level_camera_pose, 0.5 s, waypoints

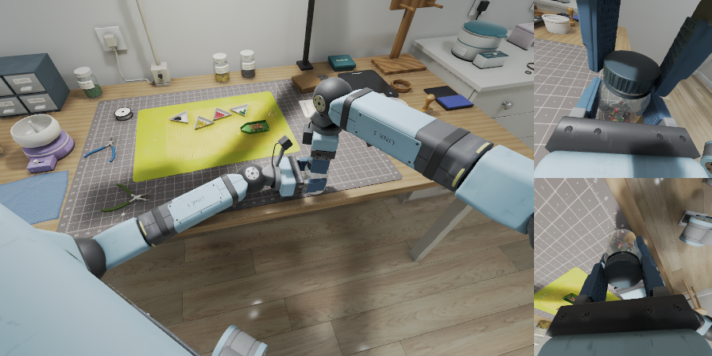R 130 470 475, 0 100 0, -14 0 -99, 53. L 130 524 475, 98 9 17, 17 0 -99, 63. Camera 576, 0 75 66, 100 0 0
R532618369500600500486500401053 L532631369598509517517500401063

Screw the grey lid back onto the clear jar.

R532618369499600500406499465043 L532631369598509517517500402053
